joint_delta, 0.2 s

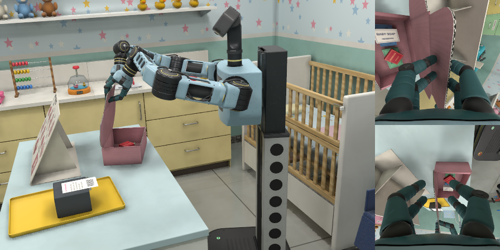R joints 91 36 -63 64 -82 97 32, 595 -184 1057, 10 42 -90, -99 3 -10, 43, tips 19 -30 131, 19 30 131, -19 30 131, -19 -30 131. L joints 106 21 -85 91 -114 87 70, 591 35 1088, 65 1 -76, 76 1 65, 0, tips 19 7 130, 19 -8 130, -19 -8 130, -19 6 130. Torso joints 629. Base. Camera 246 1601 1481, 1 -95 -32, -100 1 -5

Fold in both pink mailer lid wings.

R501496499492499500497500t500500500i500500500m500500500r500500500 L489538451625354469612500t500487494i500520489m500519490r500479488 B500500500
